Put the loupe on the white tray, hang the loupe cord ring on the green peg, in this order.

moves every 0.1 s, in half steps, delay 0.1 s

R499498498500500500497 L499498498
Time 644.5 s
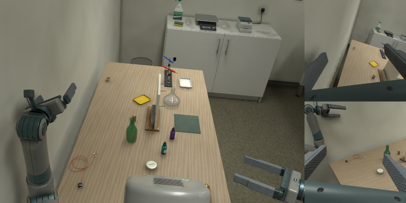C534 R585675421414509550551523583128e643750362 L423657488501515599590457506128e421731420

R483500504499500498500
R456504512498502494495
R422508524495502491500
R394512537494502487495e489476563
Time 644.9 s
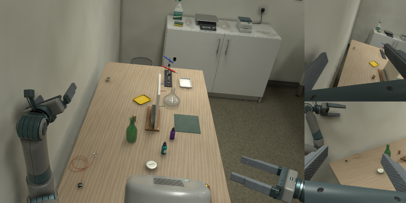C534 R581676423414511551552523582120e643749363 L424657488501515599590457506128e421731420

R376514544493502485500e481468582
R367516546492504483495e470462599
R363516547492504481500e457458609
R363516547492504481495e442456616 L499498496
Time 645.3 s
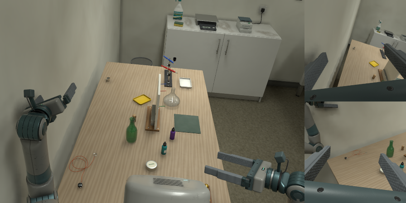C534 R562679430416521551555522581110e641745375 L423657488501515599590457506128e421731420

R363516547493504482500e425456620
R363516547492504483495e411458619
R361516548492504483500e398458616
R361514548491504482495e390456609
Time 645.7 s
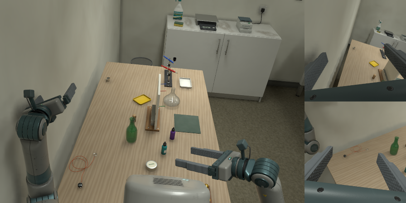C534 R539682438420531551558520579100e630738394 L423657488501515599590457506128e421731420

R361514548492504481500e383456600
R363514547492504481495
R363516547493504482500
R363516547492506483495
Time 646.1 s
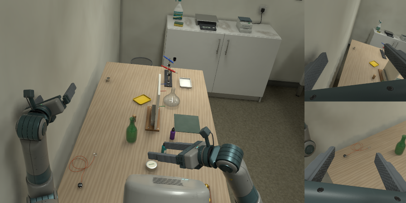C534 R517685447425542551562518577090e612730411 L423657488501515599590457506128e421731420

R364518548492506483500
R364518548491504482495
R366522547492504481500
R367528546492504481494
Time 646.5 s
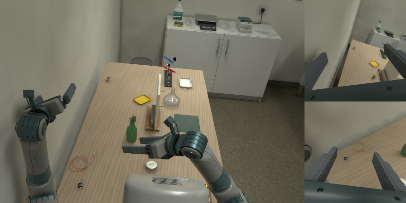C534 R494688455431552550565516574080e592723421 L423657488501515599590457506128e421731420

R372542545492504481500e385468521
R377554543491504479494
R386572541491506479500
R394586537491506479494
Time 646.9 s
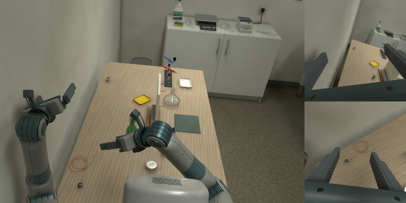C534 R473695463438562548568512572068e573716426 L423657488501515599590457506128e421731420

R406602533491506479500
R417614528489504480495e446492497
R432626524491504482500e459500494
R447634520491504482495
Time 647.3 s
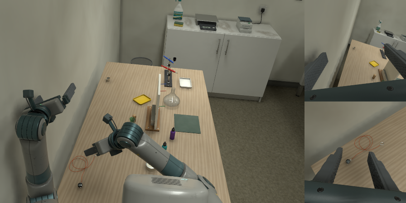C534 R457712468448572546571508570057e560714426 L423657488501515599590457506128e421731420

R457642514491504482500e471512490
R465644511492504483496e474512490
R472640510492504483500
R476632509493504485500
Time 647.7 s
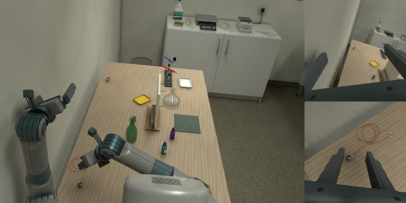C534 R450735471457579543574504568048e555715424 L423657488501515599590457506128e421731420

R479612506494502487500e467512488
R484586503494502489500e471508490
R491554502e482502494
R497528500497500497497
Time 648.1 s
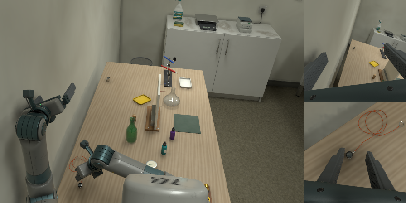C534 R446753473464584540575500566048e550717422 L423657488501515599590457506128e421731420

R499510498500500500497
R502500499
hold
hold
hold
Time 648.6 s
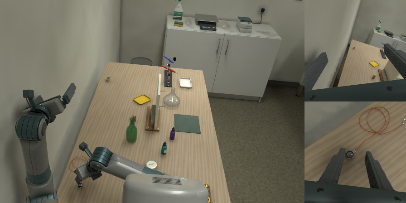C534 R446756473464584540575500566045e549718422 L423657488501515599590457506128e421731420

hold
hold
hold
R502496496
hold
hold
R503496497
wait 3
R492516499502500499496
R481534502502500499493e481500495
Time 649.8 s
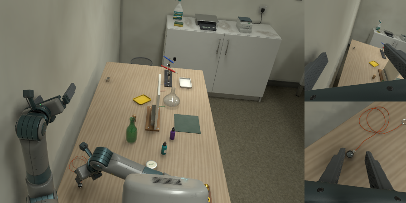C534 R446755473464584540575500566044e549718422 L423657488501515599590457506128e421731420

R476550502e475504492
R480552504500500500500
R486544501
R490534500
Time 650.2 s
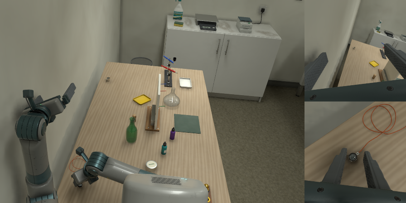C534 R442763473465585540575500566038e546718421 L423657488501515599590457506128e421731420

R496520498
hold
hold
hold
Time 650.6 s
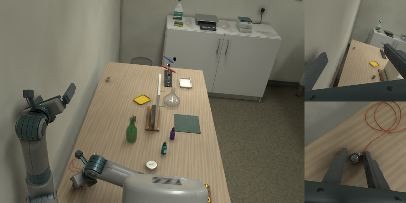C534 R441767473465584540575500566038e545720419 L423657488501515599590457506128e421731420

R502498499500500500462
hold
hold
hold
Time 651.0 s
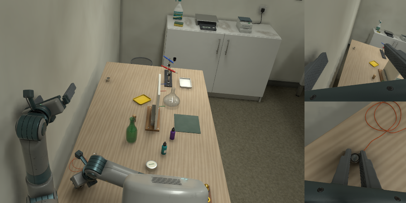C534 R441767473465584540575500566019e545720419 L423657488501515599590457506128e421731420

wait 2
R514472499500504500500
R530446502500506500500
R552418507500510500500
R573406511499514498500
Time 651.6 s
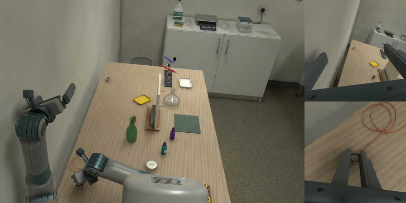C534 R443762474465584541576500565019e546719420 L423657488501515599590457506128e421731420

R593404513497516500500
R607410514496518498500
R619422517496518498500
R628432518497518497500
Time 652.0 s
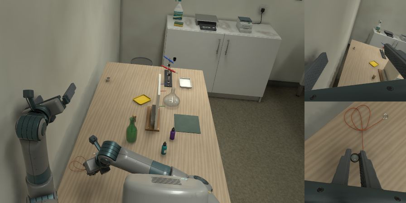C534 R458748476469585543582500557019e556714425 L423657488501515599590457506128e421731420

R633444518497518497500
R638452517497518497500e594490509
R640462518497516497500e598496503
R642466519497516500500
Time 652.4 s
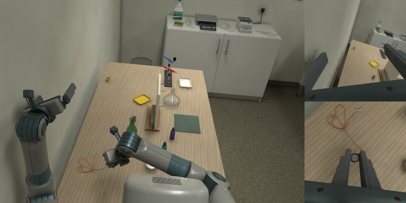C534 R479738480475586545587500549019e571710428 L423657488501515599590457506128e421731420

R633472518497516500500
R622474517499514498500
R597480512499512498500
R572484509
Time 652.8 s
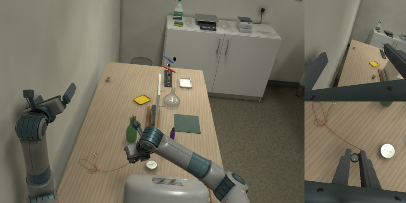C534 R501734483479586546591500542019e587710428 L423657488501515599590457506128e421731420

R542490504499504498500
hold
hold
hold
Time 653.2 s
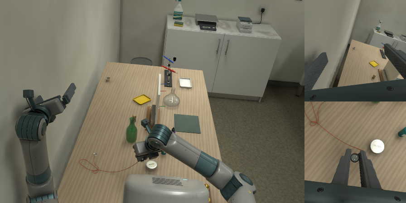C534 R507733484480587546592500540019e594708427 L423657488501515599590457506128e421731420

R503498497
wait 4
R502490499e497496500 L503490497e503496497
R502478499e497482500 L503476497e503482497
R500460497e497464500 L503458497e502464499
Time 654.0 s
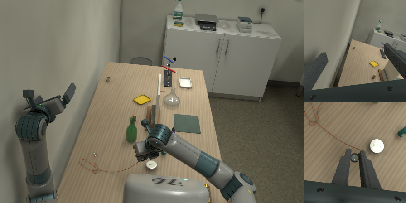C534 R508733484480587546592500539019e594708427 L423657488501515599590457506128e421731420

R502444496e498450501 L502442496e500448503
R502436496e497442503 L502434496e498440504
R503434497e497442503 L502434496e500440503
R502438499e498444501 L503440497e500444500
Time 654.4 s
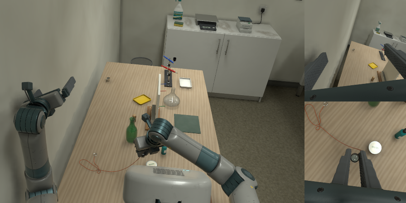C534 R508725484480587546592500539019e594701427 L423649488501515599590457506128e421723421

R502442499e498446501 L502442499e502448499
R502442499e498446501 L502442499e502448499
R503442497e500446500 L502440496e502448499
R503444497e500446500 L502442496e503450497
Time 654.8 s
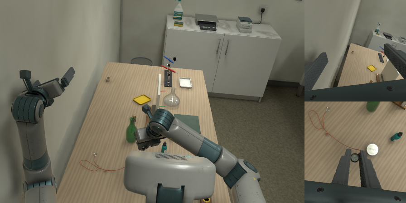C534 R507715484480587546592500539019e593692427 L423640488501515599590457506128e421713421

R502444496e500446500 L502442496e503450497
R502448496e499448498 L503446497e505452496
R500456497e500452497 L503456497e505462491
R502470499 L503470497
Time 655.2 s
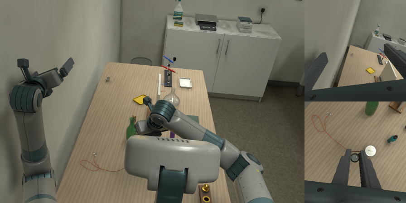C534 R508706484480587546592500539019e593683427 L423631488501515599590457506128e421704421

hold
R503494497
hold
hold
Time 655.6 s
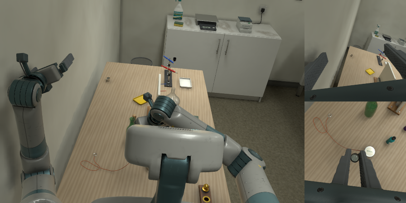C534 R508703484480587546592500539019e594679427 L423627488501515599590457506128e421701420

hold
hold
hold
hold
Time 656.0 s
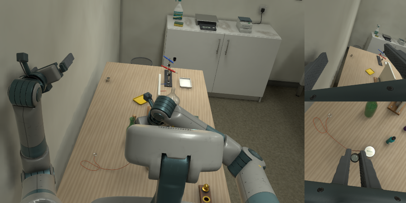C534 R508703484480587546592500539019e594679427 L423627488501515599590457506128e421701420

B503495502
B509486506
B517475512
B524464516
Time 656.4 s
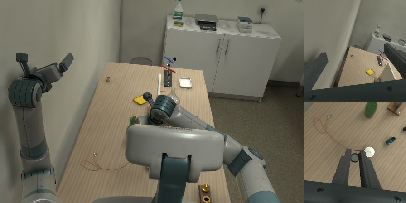C534 R508702485480587546592499540019e596679429 L423627488500515599590457506128e423701421

B530456519
B533452521
B534451522
B533452522
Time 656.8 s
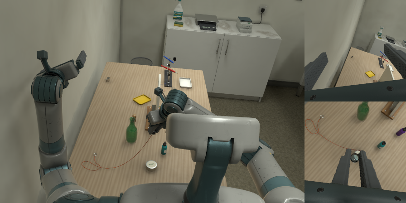C534 R519703497477587544589500545019e608679444 L434627495495515599590457511128e436701427

B530455521
B525462517
B519471513
B512482508
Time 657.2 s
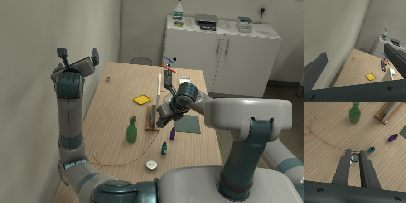C534 R527703509475587543586500551019e619679462 L443627502489515598589457517128e449701434

L494498492
hold
hold
hold
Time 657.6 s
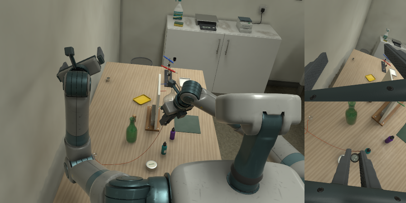C534 R529703511474587543585500552019e622679466 L445627503487515598588457518128e452701436

hold
hold
hold
hold
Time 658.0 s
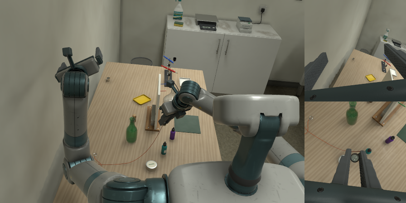C534 R529703511474587543586500552019e622679466 L445627503487515598588457518128e452701436

hold
hold
hold
hold
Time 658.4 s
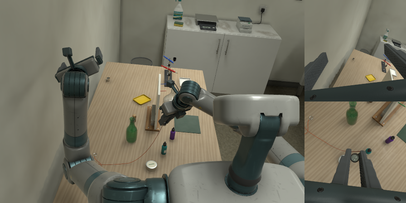C534 R529703511474587543585500552019e622679466 L444627503487515598588457518128e452701435

hold
hold
L504526502493500501496e476512476
L503558507484500503489e445520452
L504598515474500503500e418526425
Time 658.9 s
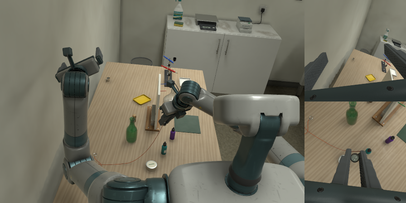C534 R529703511474587543585500552019e622679466 L445628503487516598588457519124e451701435

L505624519468500502493e410522414
L506640521463500502500e434524425
L506648521460500501493e466528445
L509650521460500501500e494532464
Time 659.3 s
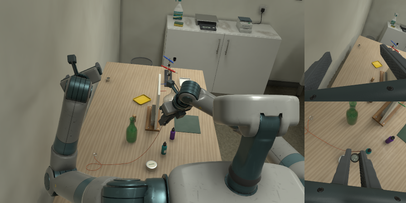C534 R528703511474587543585500552019e622679466 L445646506486531594589462526110e438705422

L509650521460500501493e506534472
L506650521461498503500e511532478
L508648519461498503493e515528483
L507648518461500503500e517524489
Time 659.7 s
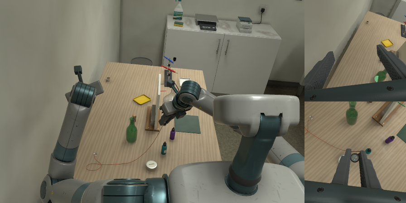C534 R529703511474587543585500552019e622679466 L446671510486552584589470534096e438710417

L507646518460500501493e518520493
L508646519460500501500e520518499
L509646518458498503494e521514504
L509646518458500503500e509500508
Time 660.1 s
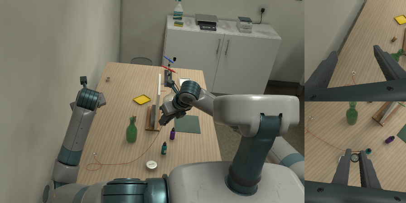C534 R529703511474587543585500552019e622679466 L446696514485569571589479540082e440714415

L508644517457500501493e500488513
L507644518455500498500e507484525
L507642518451500493493e523482541
L511642520446502490500e537472558
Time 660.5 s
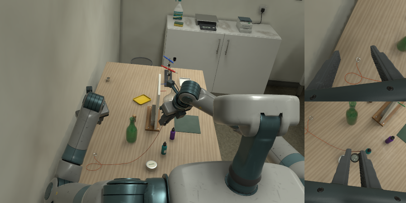C534 R529703511474587543585500552019e622679466 L447721518484584552589490544069e441714416

L514636520443504487495e534452573
L517620517443504484500e538438582
L513598513446502482500
L513568510458502483500
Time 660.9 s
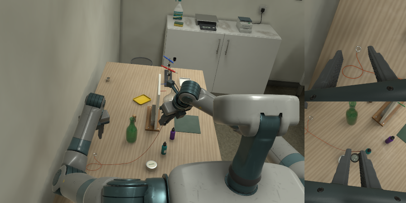C534 R529703511474587543586500552019e622679466 L449744521491597522589498545057e446708427

L509544505469502487500
L510520502482502491500
hold
L503498497
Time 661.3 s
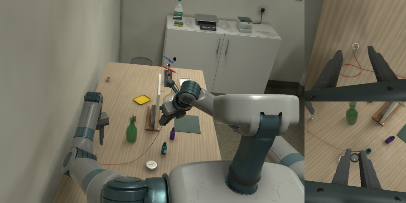C534 R529703511474587543585500552019e622679466 L450754523499600501590500544057e453699437

hold
hold
L502498499
hold
hold
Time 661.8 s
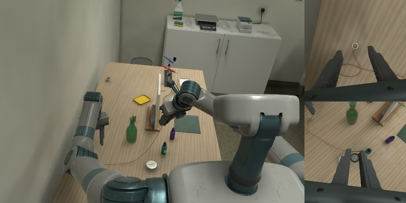C534 R529703511474587543585500552019e622679466 L450755523500600500590500544057e453698438

L503522497500500500495
L503546497
L502566496500500500495
L502566499
